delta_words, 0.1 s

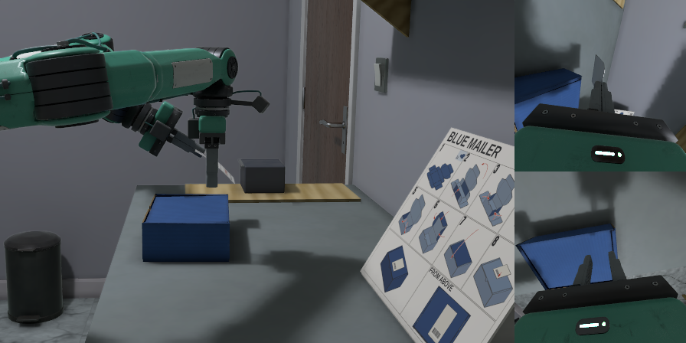R -80 244 1213, 0 100 -1, 7 -1 -100, 30. L -125 227 1439, 86 50 7, 50 -86 4, 0. Base. Camera 1255, 0 19 98, 100 -2 0

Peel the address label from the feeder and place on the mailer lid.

R right 0 L left 11 down 3 near 53 cw 1 B500500500
